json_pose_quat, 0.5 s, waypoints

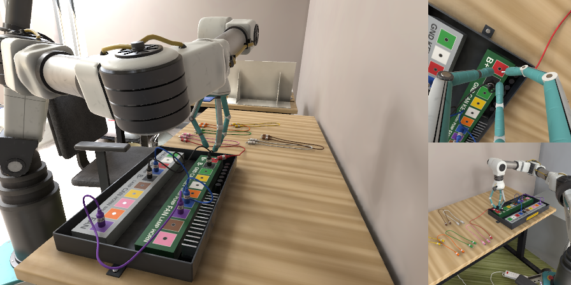R 499 -295 81, 0 0 -100, 75 -66 0, 24, tips 0 -18 199, 16 9 200, -16 9 200. Base. Camera 187 -887 346, 44 82 -36, 89 -46 2
{"arm": {"position": [0.499, -0.295, 0.081], "rotation": [0.000, -0.911, -0.412, -0.001], "gripper": 0.024, "thumb": [0.000, -0.018, 0.199], "index": [0.016, 0.009, 0.200], "middle": [-0.016, 0.009, 0.200]}, "base": [0.000, 0.000, 0.000]}

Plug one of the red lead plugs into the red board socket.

{"arm": {"position": [0.523, -0.304, 0.120], "rotation": [0.066, -0.869, -0.484, 0.078]}}
